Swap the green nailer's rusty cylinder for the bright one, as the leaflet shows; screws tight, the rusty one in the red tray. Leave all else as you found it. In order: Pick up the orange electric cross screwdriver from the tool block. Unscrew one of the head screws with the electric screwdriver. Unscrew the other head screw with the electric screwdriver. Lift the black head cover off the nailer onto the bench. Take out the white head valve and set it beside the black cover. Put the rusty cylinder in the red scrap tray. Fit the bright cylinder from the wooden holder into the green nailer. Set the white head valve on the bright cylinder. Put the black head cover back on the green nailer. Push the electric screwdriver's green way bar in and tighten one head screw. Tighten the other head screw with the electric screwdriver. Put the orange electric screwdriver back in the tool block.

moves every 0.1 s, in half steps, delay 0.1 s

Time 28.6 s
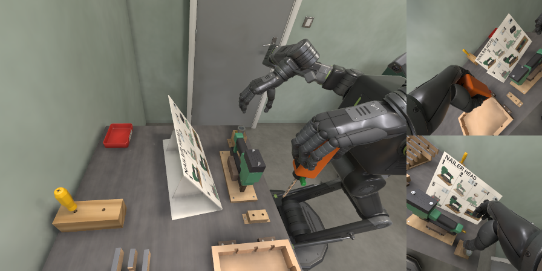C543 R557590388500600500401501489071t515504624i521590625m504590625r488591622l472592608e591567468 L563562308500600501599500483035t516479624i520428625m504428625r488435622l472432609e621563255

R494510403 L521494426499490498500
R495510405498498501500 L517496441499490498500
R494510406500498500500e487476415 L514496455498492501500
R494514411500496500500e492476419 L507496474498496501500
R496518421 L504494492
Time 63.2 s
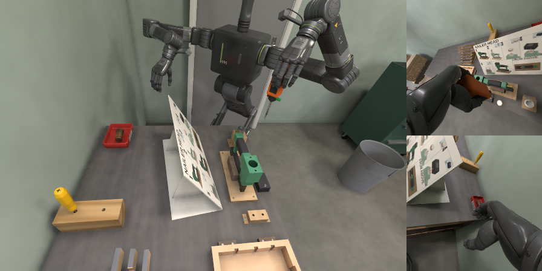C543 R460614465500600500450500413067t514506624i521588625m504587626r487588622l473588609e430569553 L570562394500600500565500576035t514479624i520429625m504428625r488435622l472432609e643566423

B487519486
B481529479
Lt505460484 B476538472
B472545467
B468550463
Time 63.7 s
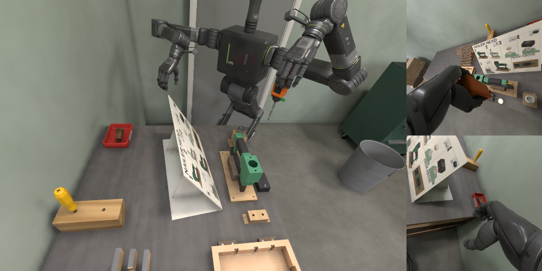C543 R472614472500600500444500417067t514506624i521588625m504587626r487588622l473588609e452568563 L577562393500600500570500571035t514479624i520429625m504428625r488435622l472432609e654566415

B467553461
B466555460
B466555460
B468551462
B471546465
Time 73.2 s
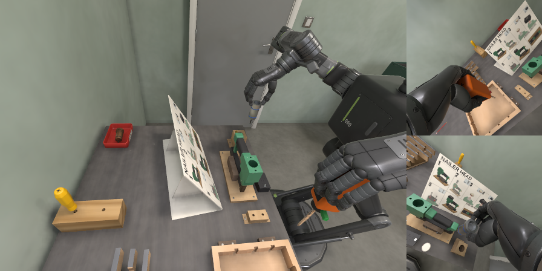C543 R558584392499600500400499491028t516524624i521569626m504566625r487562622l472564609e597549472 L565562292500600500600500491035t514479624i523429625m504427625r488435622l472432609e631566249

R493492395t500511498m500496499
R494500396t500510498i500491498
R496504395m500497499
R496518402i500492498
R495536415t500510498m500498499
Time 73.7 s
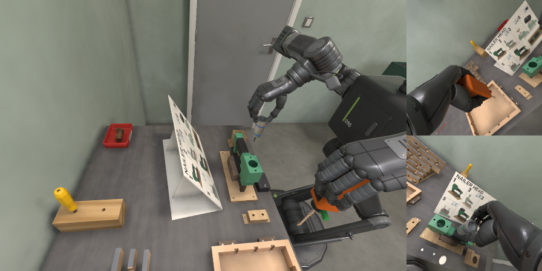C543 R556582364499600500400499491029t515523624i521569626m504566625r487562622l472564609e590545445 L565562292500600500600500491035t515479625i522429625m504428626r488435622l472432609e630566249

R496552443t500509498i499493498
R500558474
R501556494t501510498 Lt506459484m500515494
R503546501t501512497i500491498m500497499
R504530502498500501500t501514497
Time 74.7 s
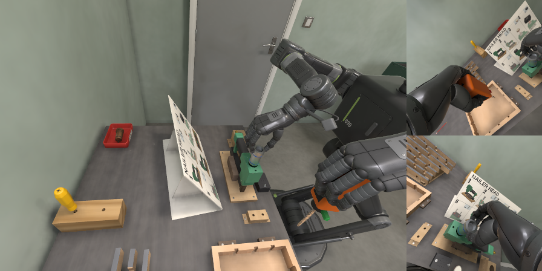C543 R555599350498600500400498491029t515524624i522569626m504566625r487562622l472564609e587553432 L565562292500600500600500491035t516479625i522429625m504428625r488435622l472432609e630566249

Rt501510498m500497499
R502498503t501509498i499492498
hold
Rt500509498
hold
Rt501511498
Rt501512498i499492498
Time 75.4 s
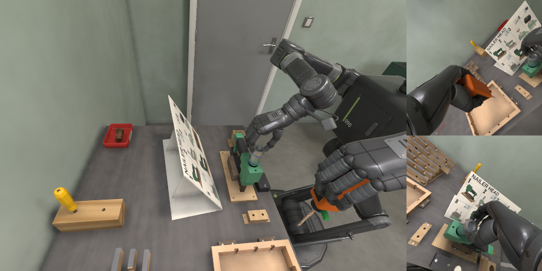C543 R555599350498600500400498491029t515523624i521569626m504566625r487562622l472564609e587553433 L565562292500600500600500491035t516479625i522429625m504428625r488435622l472432609e630566249

hold
R503498505
R503500505501500502500
R503504505t500510498i500492498
R504506502
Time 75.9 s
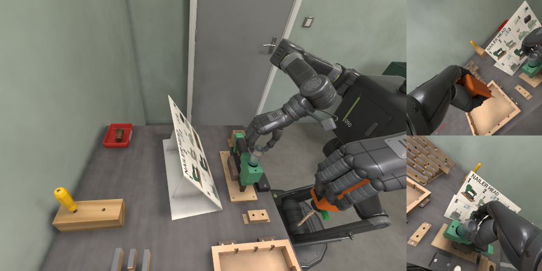C543 R555600350498600500400498491029t516524625i521569626m504566625r487562622l472564609e587553433 L565562292500600500600500491035t516479625i522429625m504428625r488435622l472432609e630566249

R502508503t500509498
R502508503
R502510503
R501510502
R501510502t501511498
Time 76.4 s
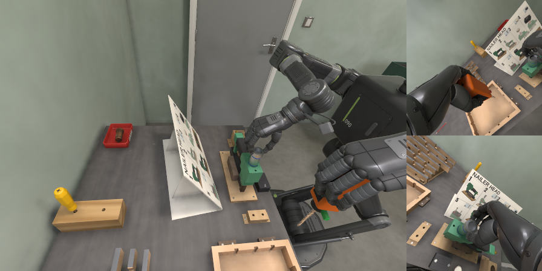C543 R555603350498600500400498491029t515523625i521569625m504566625r487562622l472564609e587554433 L565562292500600500600500491035t516479625i522429625m504428625r488435622l472432609e630566249

R504508502
R504508502t501512497
R502510503
R501510502
R501508502i500491498m500497499
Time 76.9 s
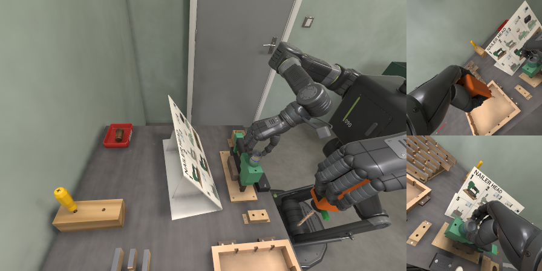C543 R555606350498600500400498491029t516524624i521569625m504566625r487562622l472564609e586555433 L565562292500600500600500491035t516479625i522429625m504428625r488435622l472432609e630566249

R504508502t500514497i499490498m500496499
R504510502
R502510503 Lt503459484i498525491m500514495
R502510503
R504508502t501512497
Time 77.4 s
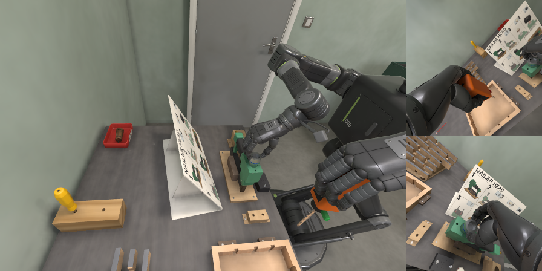C543 R555609350498600500400498491029t515524624i521569626m504566625r487562622l472564609e586557433 L565562292500600500600500491035t516479625i521429625m504428625r488435622l472432609e630566249

R504508502
R501508502t500511498i500491498m500497498
R501510502
R502510503
R502510503
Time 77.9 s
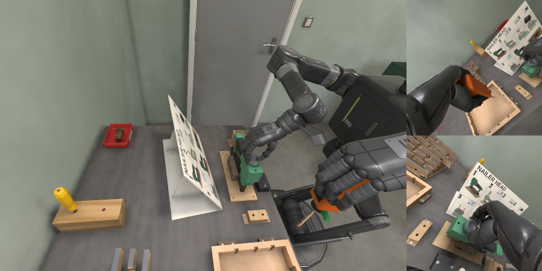C543 R555612350498600500400498491029t515523624i521569626m504566625r487562622l472564609e585558433 L565562292500600500600500491035t515479625i520429625m503428625r488435622l472432609e630566249

R502508503
R502508503
R504508502
R502506503
hold
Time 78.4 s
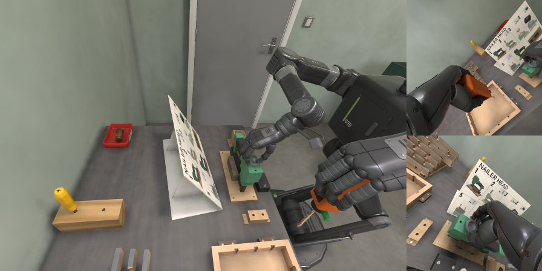C543 R555615350498600500400498491029t515524624i521569626m504566625r487562622l472564609e585560433 L565562292500600500600500491035t515479625i520429625m503428625r488435622l472432609e630566249

hold
R501498502t500508499i500494499m500498500
Rt500502500i500499500m500499500
R502496503t500499500i500501500m500501500r500501500l500501500
R502494503t500499500i500502500m500502500r500502500l500502500
R501484502t500498500i500502500m500503500r500503500l500503500
R503474501t500498500i500503500m500503500r500503500l500503500 Lt502459484
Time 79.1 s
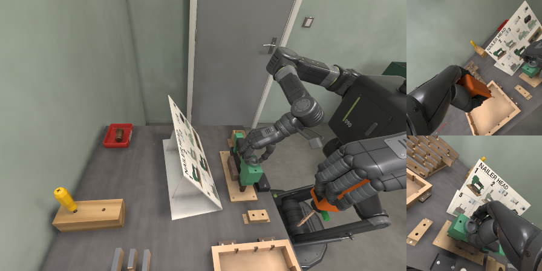C543 R555615351498600500400498491032t515522625i521571626m503567625r487563622l472565609e585560433 L565562292500600500600500490035t515479625i520429625m503428625r488435622l472432609e630566249

R504462502t500494500i500506500m500508500r500509500l500509500
R506458506t500489499i500511499m500513500r500518500l499517500
R519468528t500489500i500511500m500514501l500519500
R537486552m501510500r500513500
R548494574499500498500
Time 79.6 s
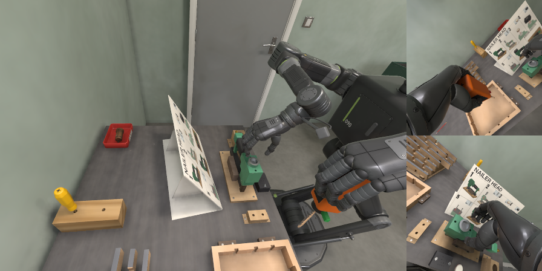C543 R557607354498600500400498491057t515511624i522583626m503582625r487581622l472585610e586556435 L565562292500600500600500491035t514479624i520429625m503428625r488435622l472432609e630566249

R556494585
R560494588501500497500
R560500588
R555518581501500497500
R549540571501500497500
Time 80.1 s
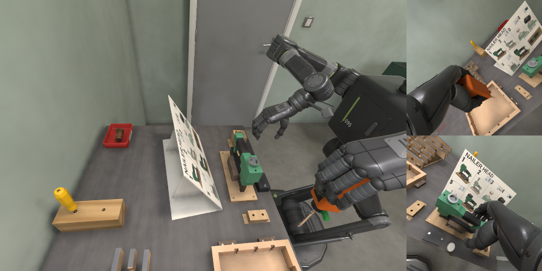C543 R571607375498600500400498491061t515509625i522585626m504585625r487585622l472588609e589554455 L565562292500600500600500490035t514479624i520429625m503428625r488435622l472432609e630566249

R533570547
R516590525
R505600508
R504600502
R503598501
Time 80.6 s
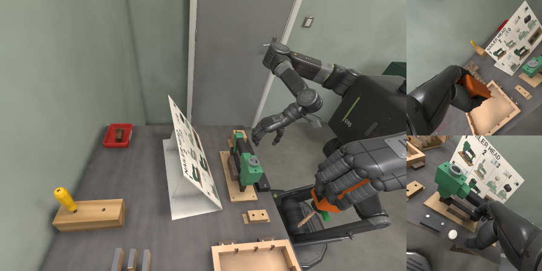C543 R577628383500600500400500491061t515509625i522585626m504585625r487585622l472588609e590564464 L565562292500600500600500491035t514479624i520429625m503428625r488435622l472432609e630566249

R502592503
R502582503 Lt505460484
R502570503
R503556501
R503544501
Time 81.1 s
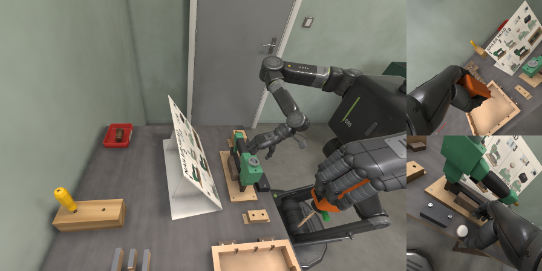C543 R577650383500600500400500491061t515509625i522585626m504585625r487585622l472588609e588579461 L565562292500600500600500491035t514479624i520429625m503428625r488435622l472432609e630566249

R501524502
hold
hold
hold
R508514502t500506500i499496500m500495501r500495500l500495500
R511530502t500511500i500490500m500489501r500489500l500489500
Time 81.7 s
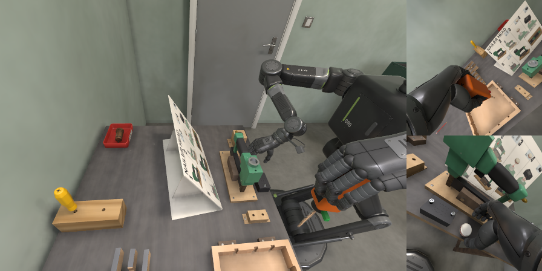C543 R577655383500600500400500491061t515509625i521585626m504585625r487585622l472588609e588584460 L565562292500600500600500491035t514479624i520429625m503428625r488435622l472432609e630566249

R508534502t500512500i500489500m500488500r500488500l500489500
R503524501t500511500i500489500m500487500r500488500l500490500
R501514502t500510499m500494499r500495500l500491500
R502506503t500503500i500493500m500494500r500494500l500496500
R502502503i500497499m500499499r500494500l500495500
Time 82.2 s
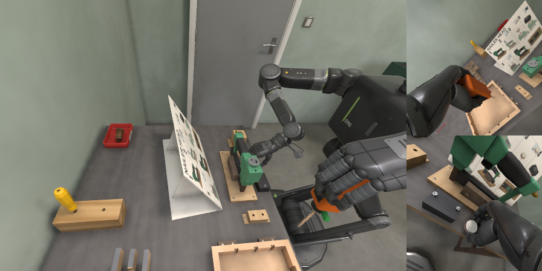C543 R578661383500600500400500491033t515522625i521571626m504570626r487571622l472572610e588587459 L565562292500600500600500491035t514479624i520429625m503428625r488435622l472432609e630566249

Rt501505498i500494498m500497499r500494500l500495500
Rt501513497i499493498m500497499
Rt501515496r500498500
Ri499492498m500496499
Rr500499500l501499500
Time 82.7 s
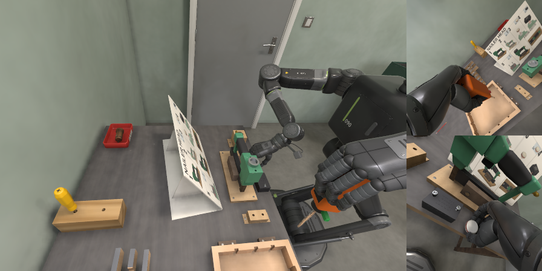C543 R578662383500600500400500491031t515524624i521570625m504569625r487564622l472566610e588588460 L565562292500600500600500491035t514479624i520429625m503428625r488435622l472432609e630566249

Ri500491498
Rr500499500
hold
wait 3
R503500501
hold
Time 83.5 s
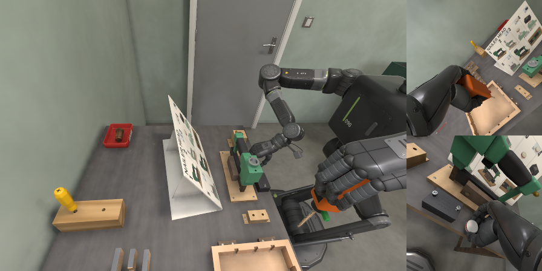C543 R578662383500600500400500491030t515524624i521569625m504569625r487563622l473565610e588588460 L565562292500600500600500491035t514479624i520429625m503428625r488435622l472432609e630566249

hold
R501476502
R501452502
R501426502
R503410501499500498500
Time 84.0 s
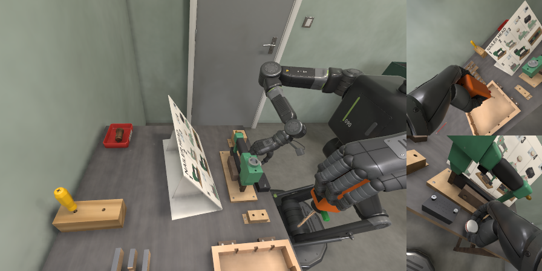C543 R578656383500600500400500491030t515524624i521570625m504569625r487563622l473565610e588585460 L565562292500600500600500491035t514479624i520429625m503428625r488435622l472432609e630566249

R501398502
R501394502
R501394502
R503394501
R502392499
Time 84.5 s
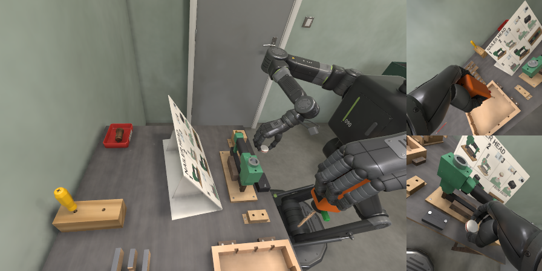C543 R578629383500600500400500491030t515524624i521570625m504569625r487563622l473565610e589569463 L565562292500600500600500491035t514479624i520429625m503428625r488435622l472432609e630566249

R497396495
R481412474
R464436449
R450466428
R445492419
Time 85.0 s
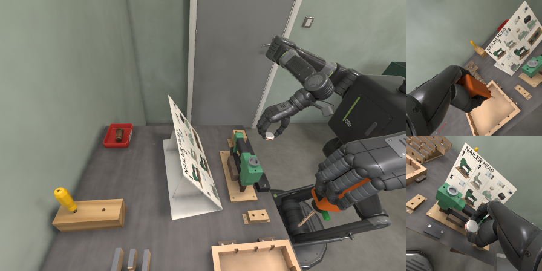C543 R573608375501600500400501491030t515524624i521570625m504569625r487563622l473565610e590556459 L566562293500600500600500491035t514479624i520429625m503428625r488435622l472432609e630566249

R446506421
R450508428
R456506436
R462506446
R470504458
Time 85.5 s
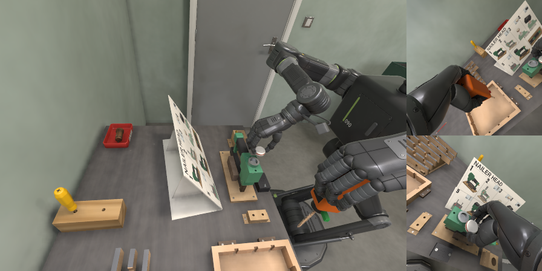C543 R559609356501600500400501491030t515524624i521570625m504569625r487563622l473565610e586557440 L565562292500600500600500491035t514479624i520429625m503428625r488435622l472432609e630566249

R477504469
R489500483
hold
hold
hold
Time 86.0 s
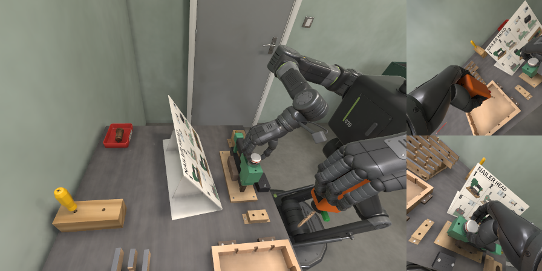C543 R555610350501600500400501491030t515524624i521570625m504569625r487563622l473565610e585558432 L565562292500600500600500491035t514479624i520429625m503428625r488435622l472432609e630566249

hold
R501498502
R501500502
R501500502501500502500
R501504502
R503506501
R504510502
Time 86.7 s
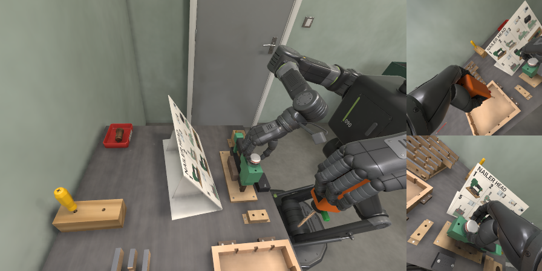C543 R555610350500600500400500491030t515524624i521570625m504569625r487563622l473565610e585558432 L565562292500600500600500491035t514479624i520429625m503428625r488435622l472432609e630566249

R504510502
R502508503
hold
hold
Rt501510498i499493499
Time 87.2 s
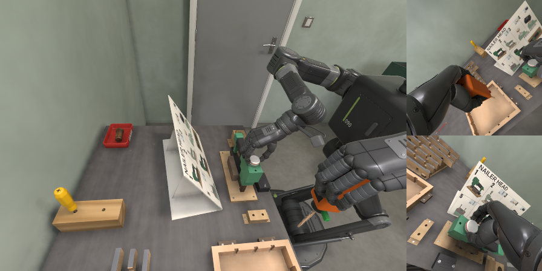C543 R555613349500600500400500491031t515523624i521570626m504569625r487563622l473565610e585559432 L565562292500600500600500491035t514479624i520429625m503428625r488435622l472432609e630566249

R501498502t500504500i500497500m500498500
Rt500499500i500501500m500501500
R502494503t500499500r500502500l500502500
R502486503t500499500i500502500m500502500r500503500l500503500
R502474503t500498500i500503500m500503500r500504500l500504500
R504462502t500495500i500505500m500506500r500506500l500506500
R508456504t500490500i500510500m500511500r500515500l500515500
